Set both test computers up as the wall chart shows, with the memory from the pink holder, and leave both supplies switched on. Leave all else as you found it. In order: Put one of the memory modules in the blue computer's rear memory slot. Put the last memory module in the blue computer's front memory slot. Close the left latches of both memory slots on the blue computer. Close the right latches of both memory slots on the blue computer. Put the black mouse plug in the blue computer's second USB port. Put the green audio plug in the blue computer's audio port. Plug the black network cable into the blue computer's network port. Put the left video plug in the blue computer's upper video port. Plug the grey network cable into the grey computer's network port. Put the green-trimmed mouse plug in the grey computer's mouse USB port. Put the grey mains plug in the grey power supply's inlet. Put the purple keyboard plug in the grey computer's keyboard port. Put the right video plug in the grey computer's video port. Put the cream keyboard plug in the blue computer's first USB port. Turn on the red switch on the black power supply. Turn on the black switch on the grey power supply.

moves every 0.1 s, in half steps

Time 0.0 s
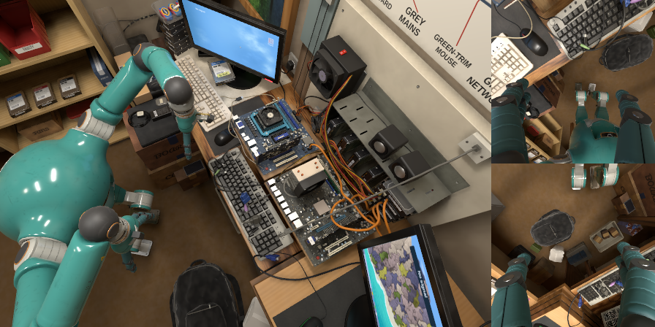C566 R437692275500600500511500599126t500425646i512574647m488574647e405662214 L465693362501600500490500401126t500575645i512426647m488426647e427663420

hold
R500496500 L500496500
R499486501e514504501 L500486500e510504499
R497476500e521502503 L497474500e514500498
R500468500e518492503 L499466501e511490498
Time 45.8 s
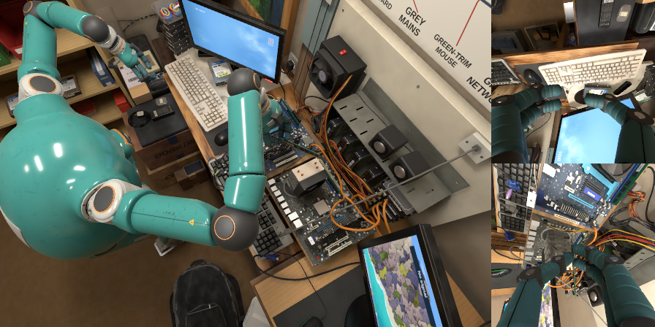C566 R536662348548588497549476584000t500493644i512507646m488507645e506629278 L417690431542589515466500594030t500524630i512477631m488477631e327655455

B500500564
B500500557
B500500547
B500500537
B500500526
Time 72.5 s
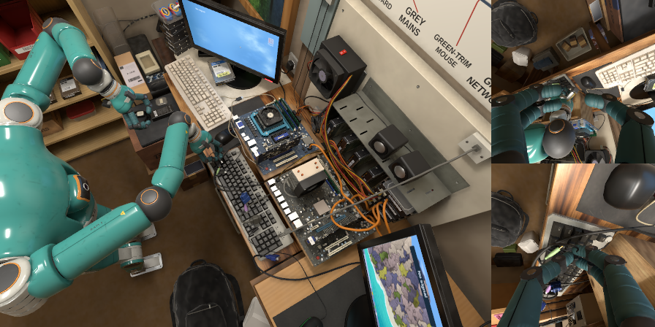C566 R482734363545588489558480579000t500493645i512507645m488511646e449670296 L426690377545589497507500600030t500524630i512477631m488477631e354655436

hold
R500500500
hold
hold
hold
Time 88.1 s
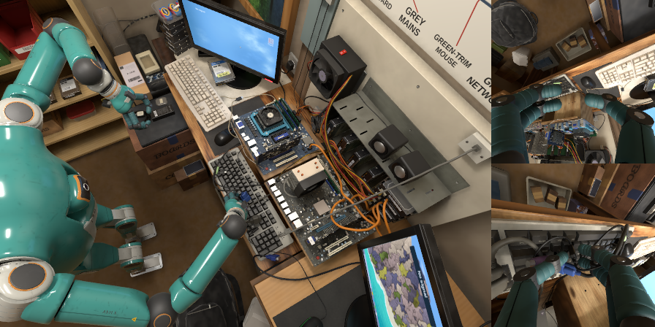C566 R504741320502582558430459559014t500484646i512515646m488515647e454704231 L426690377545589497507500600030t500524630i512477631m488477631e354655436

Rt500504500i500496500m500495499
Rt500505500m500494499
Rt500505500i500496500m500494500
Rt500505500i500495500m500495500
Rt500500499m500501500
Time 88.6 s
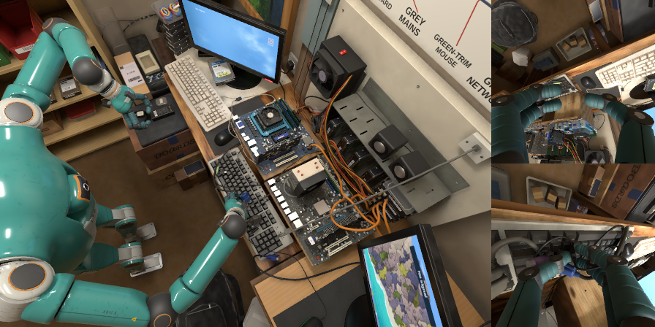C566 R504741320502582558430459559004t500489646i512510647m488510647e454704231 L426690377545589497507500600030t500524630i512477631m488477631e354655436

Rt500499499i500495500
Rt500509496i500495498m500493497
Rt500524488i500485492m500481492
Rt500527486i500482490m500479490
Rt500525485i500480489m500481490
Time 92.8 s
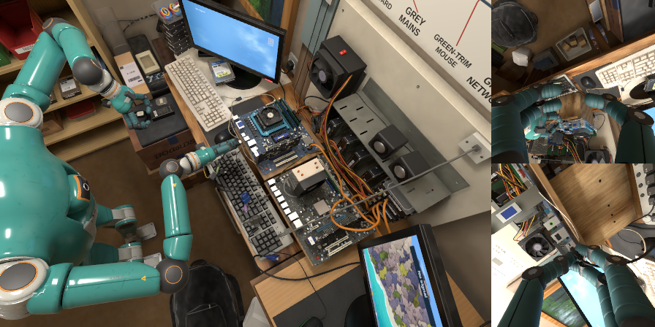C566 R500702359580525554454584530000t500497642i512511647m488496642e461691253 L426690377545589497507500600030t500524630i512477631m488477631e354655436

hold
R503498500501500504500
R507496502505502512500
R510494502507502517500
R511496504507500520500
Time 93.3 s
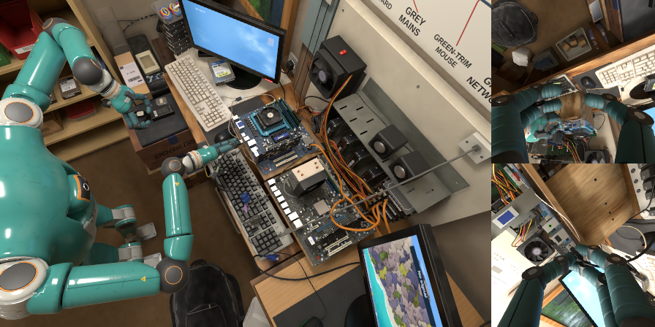C566 R502701360578531555446577533000t500497642i512511647m488497642e462691254 L426690377545589497507500600030t500524630i512477631m488477631e354655436

R511496504506500516500
R511498504505500509500
R510498505
R510500505
R511500506
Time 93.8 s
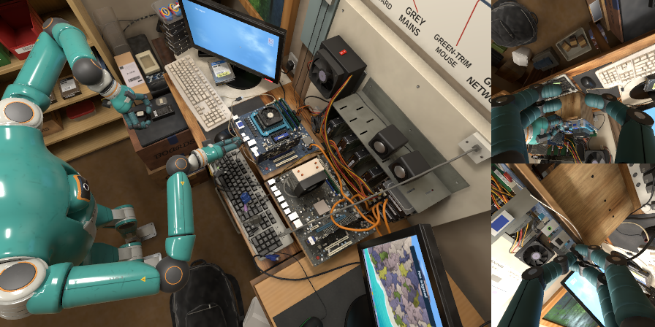C566 R504701361576534556442573535000t500497642i512511647m488497642e462690254 L426690377545589497507500600030t500524630i512477631m488477631e354655436

R511500506
R510498505t500523485i500474487
R500500500t500525482i500471484m500485491
hold
hold
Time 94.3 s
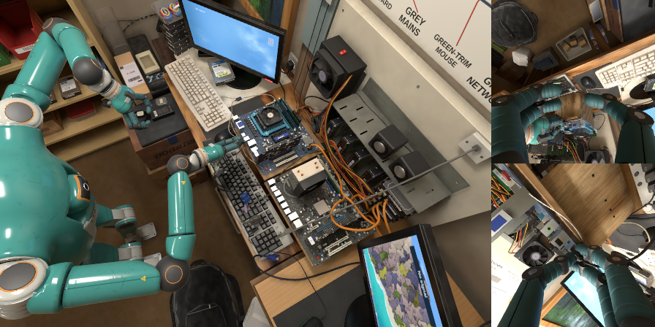C566 R505701361576534556442573535000t500498642i512511647m488497642e462690254 L426690377545589497507500600030t500524630i512477631m488477631e354655436

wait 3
Rt500524484i500473486m500487492
R503498500t500524483i500472485
Rt500522486i500474487m500488493
Rt500524484i500472486m500487492
R504500502t500527480i500470483m500484489
Rt500530477i500467480m500481487
R505500503t500531475i500465479m500480486
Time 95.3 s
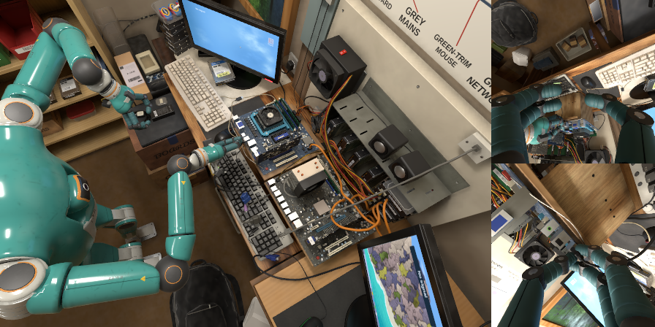C566 R505701361576534556442573535000t500498642i512511647m488496642e462690254 L426690377545589497507500600030t500524630i512477631m488477631e354655436

R508500506
R511500509
R515500511
R518500514
R519500515
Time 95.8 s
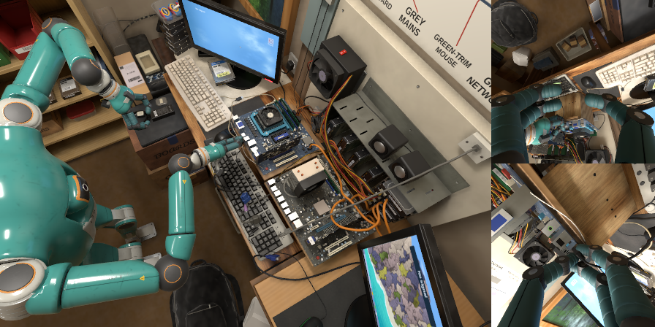C566 R506701362576534555441573535000t500501640i512514648m488493640e462689255 L426690377545589497507500600030t500524630i512477631m488477631e354655436

R520500517t500528478m500484489
R522502516
R526502517t500525480
R529502517
R530504519t500524483
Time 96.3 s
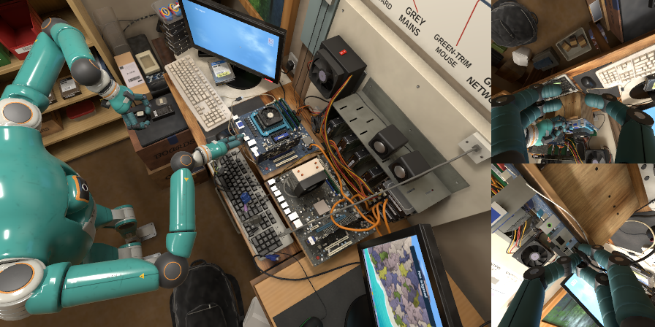C566 R507700364575535556441573535000t500503638i512516648m488491639e462688257 L425690377545589497507500600030t500524630i512477631m488477631e354655436

R505504503500500500500
R507506499500502497500
hold
hold
hold
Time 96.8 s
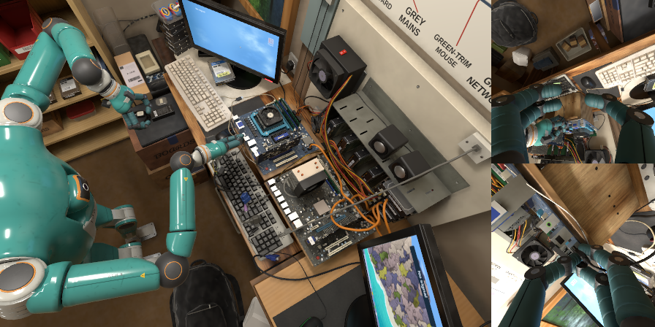C566 R507700364576534556441573535000t500503639i512516648m488491639e462689257 L426690377545589497507500600030t500524630i512477631m488477631e354655436

hold
R503504497
R498504494
hold
R497504497t500521485i500464481m500490494
R499502499t500516489i500468484m500494496
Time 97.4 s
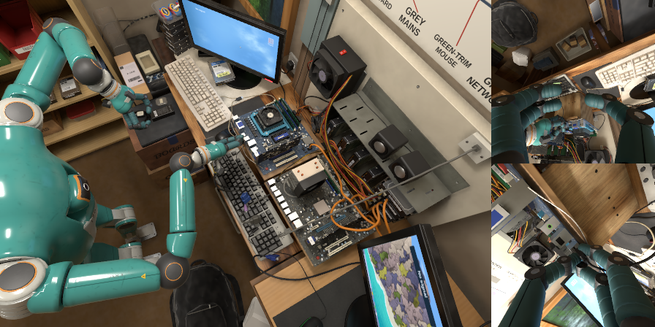C566 R507700363576534555442573535000t500503639i512515649m488492639e462689256 L426690377545589497507500600030t500524630i512477631m488477631e354655436

Rt500512493i500473488m500497499
Rt500513492i500472487m500496498
Rt500517489i500469485m500493496
Rt500520486i500466482m500490493
Rt500523482i500463479m500487491
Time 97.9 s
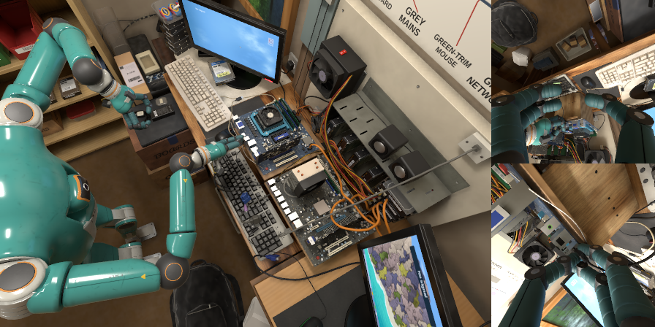C566 R507701363576534555442573535000t500502640i512515649m488493640e462689256 L426690377545589497507500600030t500524630i512477631m488477631e354655436

Rt500526479i500461477m500485489
Ri500460476m500485489
Rt500526479
Rm500486490
hold
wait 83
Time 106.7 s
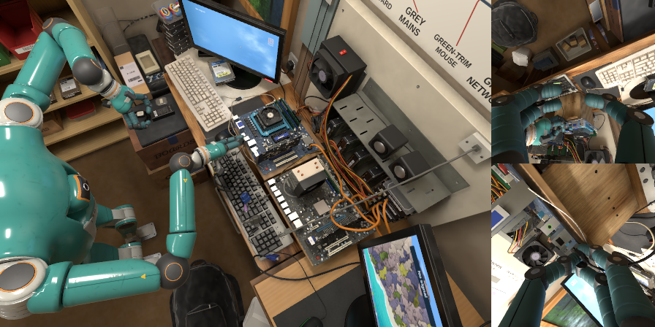C566 R507701363576534555442573535000t500503640i512515649m488491639e462689256 L426690377545589497507500600030t500524630i512477631m488477631e354655436

hold
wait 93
R496502498
R492502497
R483502493500502503500
R472506487500502506500
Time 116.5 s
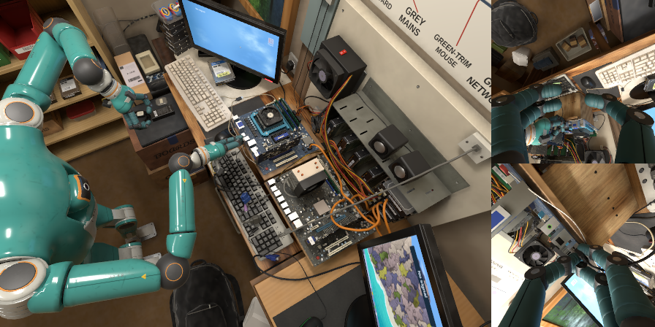C566 R505701362576534555442573535000t500503640i512515649m488491639e462690256 L426690377545589497507500600030t500524630i512477631m488477631e354655436

R467514484501504513500
R468522482500508521500t500522484i500464480m500489493
R468538485498514534500t500518488i500468483m500493496
R472552490499520544500t500513492i500472486m500497498
R481560493498524549500t500508496i500477490m500500501
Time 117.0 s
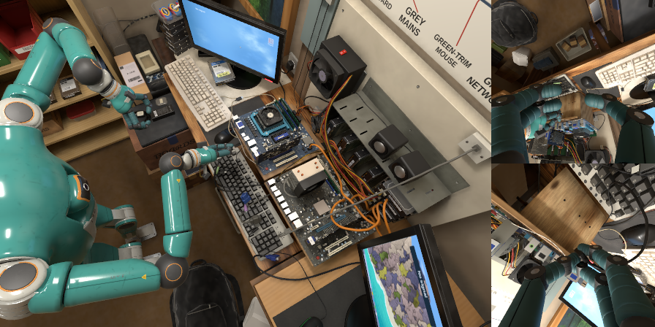C566 R496710358571553547429557542000t500502640i512515649m488492640e460693257 L426690377545589497507500600030t500524630i512477631m488477631e354655436

R485564495498526549500t500510495i500475489m500498499
R490564498494528548500t500514491i500472486m500494496
R496566501493530546500t500518488i500468484m500490494
R502562506493532543500t500520486i500466482m500489493
R505560506493532541500t500518488i500468484m500491495
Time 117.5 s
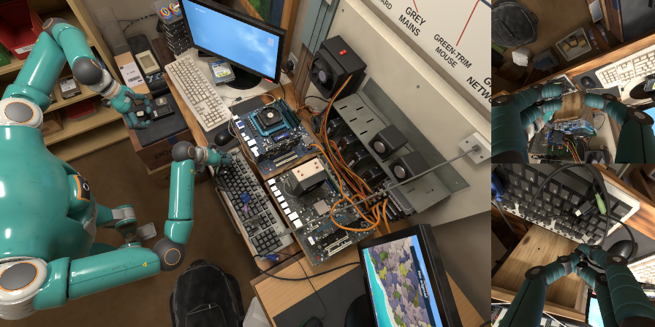C566 R494729357550582527425525562000t500503640i512515649m488492640e456697269 L426690377545589497507500600030t500524630i512477631m488477631e354655436

R505554506494526532500
R505550503494518524500t500514492i500472487m500495497
R504540502496512514500t500509495i500476489m500498499
R504526502498506504500
R501516501499502501500t500513492i500472487m500495497
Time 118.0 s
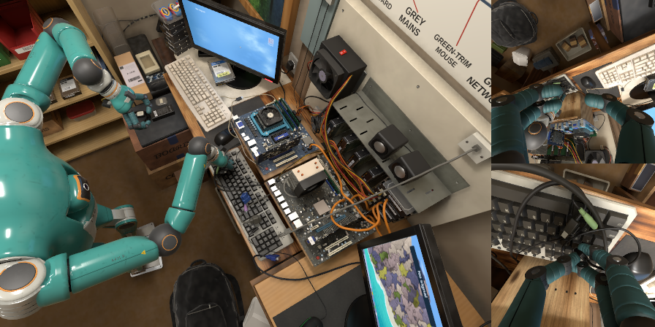C566 R494741358536592516432514572000t500502641i512515649m488493641e452697277 L426690377545589497507500600030t500524630i512477631m488477631e354655436

R500510500t500514491i500471486m500493496
Rt500505496i500480490m500502500
Rt500486502i500497495m500519504
Rt500472505i500509497m500526505
Rt500472506i500511498m500530506
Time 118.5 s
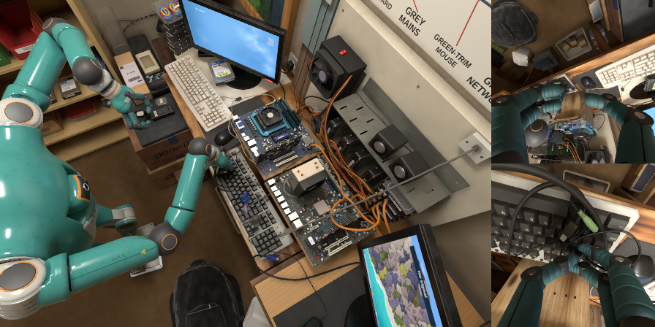C566 R494742358536592516432514572000t500500639i512516648m488495640e452697277 L426690377545589497507500600030t500524630i512477631m488477631e354655436

Ri500512499m500538507
Ri500509499m500530502
Rm500521500
hold
R499500501t500506498i500498500m500497500
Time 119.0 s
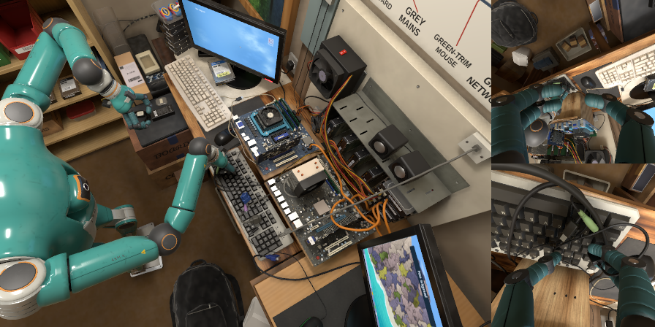C566 R494742358536592516432514572044t500473646i512530646m488539646e452697277 L426690377545589497507500600030t500524630i512477631m488477631e354655436

R496500501t500517494i500488498m500481498
R492494499t500529487i500477494m500470494
R489488499t500530484i500474491m500469491
R486478499t500483505i500508503m500503502
R483470499t500471511i500519507m500515506
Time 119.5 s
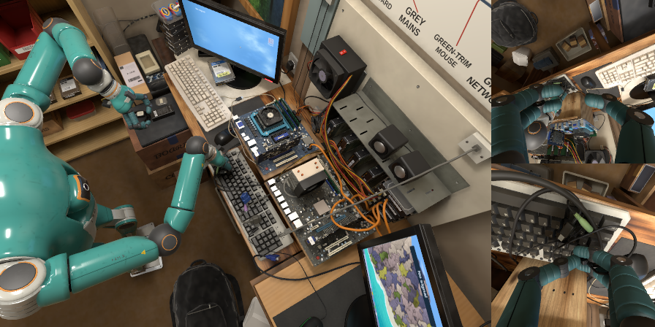C566 R492740358536592516432514572000t500499635i512510641m488511641e452697277 L426690377545589497507500600030t500524630i512477631m488477631e354655436

R483462499t500470511i500523507m500520507
R482458497t500489503i500516503m500513503
R483460496i500510501
R486466496t500501499
R490476498t500501500i500501500m500499500
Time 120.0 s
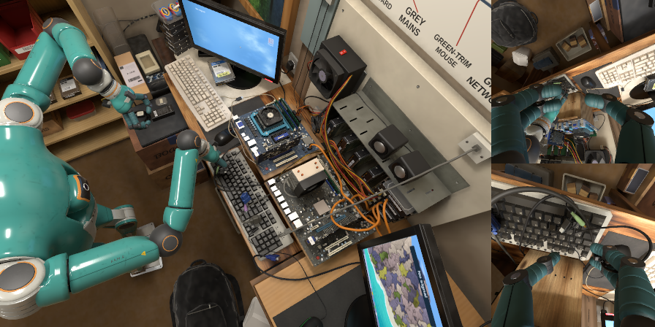C566 R488730357536592516432514572045t500472646i512534648m488533648e454694276 L426690377545589497507500600030t500524630i512477631m488477631e354655436

R494484500t500501500i500499500m500497500
Ri500497499m500495499
R500498500i500496499m500494499
Ri500496499m500494499
Ri500496499m500495499
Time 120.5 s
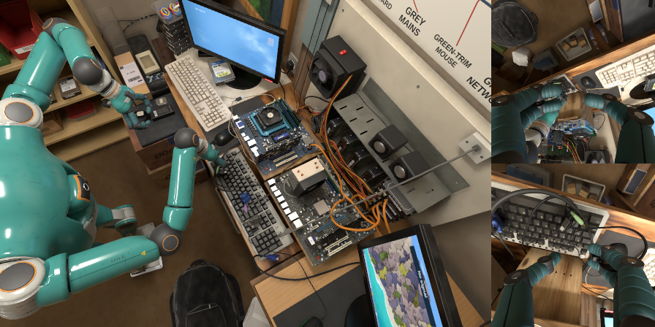C566 R487727357536592516432514572039t500473646i512530647m488529647e454694277 L426690377545589497507500600030t500524630i512477631m488477631e354655436

Ri500496500m500496499
Ri500497500m500497499
hold
hold
hold
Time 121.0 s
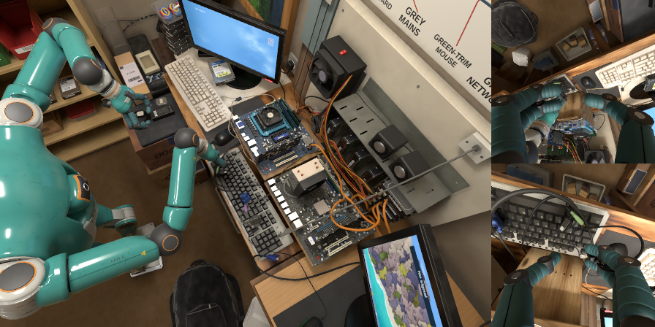C566 R487727357536592516432514572035t500473646i512526647m488525646e454694277 L426690377545589497507500600030t500524630i512477631m488477631e354655436

R500496497504500496500 L511504498497496503500i500501500m500501500
R498492494509500489500 L526508493494492505500t500497499i500503499m500503499
R498490489515498481500 L548510487488488511500t500498500i500502500m500502500
R495484486523498474500 L565512483485482516500t500496498i500503498m500503498
R497480481529498469500m500500501 L582516478482476519500t500501500i500501500m500501500
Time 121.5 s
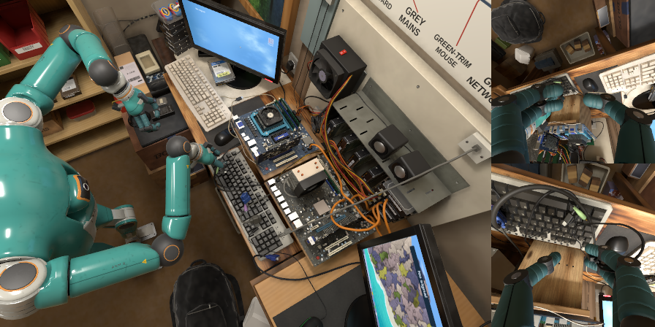C566 R486724355548584527434515573035t500473646i512525647m488525646e455698269 L436692375538592493498509600026t500522629i512479630m488479630e367661434

R494478478533496465500 L595516475479472521500t500500501i500499500m500499500
R494476478535496464500i500500499m500501500 L598514475480470523500t500501501i500499501m500499501
R494476478534498462500 L599512474481470524500
R495478483532498467500i500501500 L599514474481470524500
R495482486526496472500i500501500 L598520475484470525500
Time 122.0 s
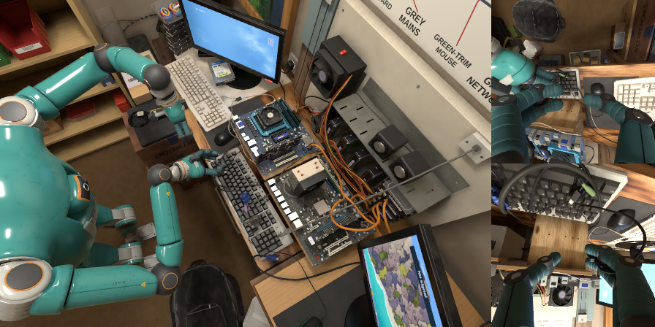C566 R486717350570551549437513576036t500473646i512525646m488526646e453709250 L462696367519597483467523592026t500522630i512479631m488479631e394666419

R498488489518498478500 L595530478486470523500
R499494493512498487500i500501500 L588538479487474522500
L573544483490478519500
R500498500501500499500 L559544488495482515500
L542536493497486508500
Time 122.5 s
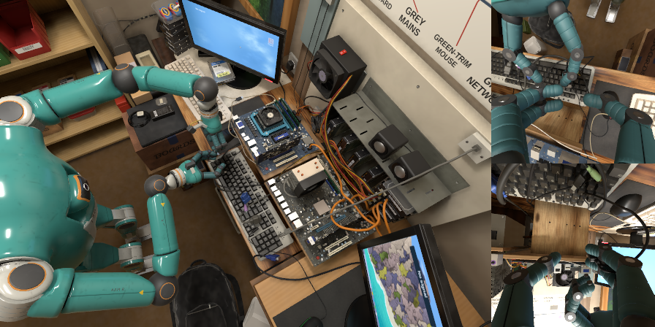C566 R485715348575538555437513576036t500473646i512526646m488526646e450712245 L483707361502597475442522579026t500522630i512479631m488479631e413668399

R500500500 L524524494498492504500
Ri500501501 L510512499499496501500
L503504500
hold
hold
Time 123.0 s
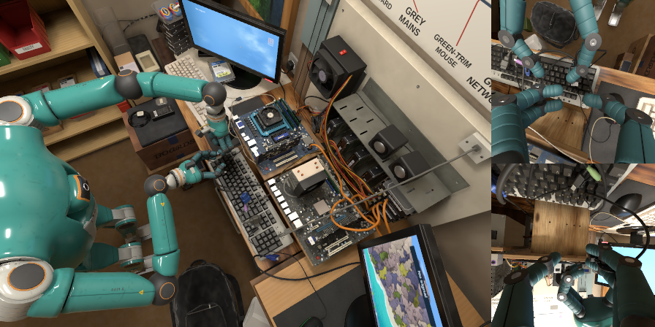C566 R485715348575538555437513577037t500473646i512527647m488526646e450712245 L487710360501596474439522576026t500522630i512479631m488479631e415669395

Ri500499500
hold
L496500496504502504500
L489502491507502507500
L484504485508502509500
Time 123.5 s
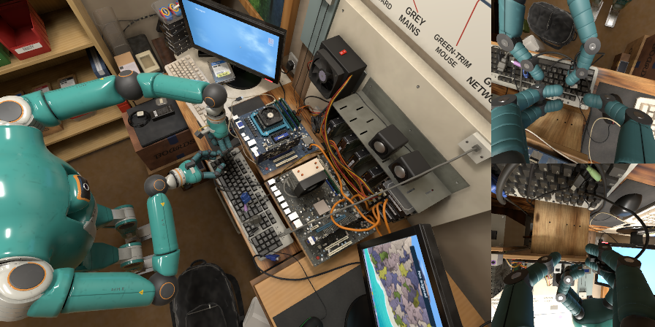C566 R485715348575538555437513577036t500473646i512526647m488526646e450712245 L485710360498597476439518577026t500522630i512479631m488479631e416668394

L483508483509504510500
L487512488
Ri500500499 L491516492503500503500
L490516495
Rm500500501 L491512492
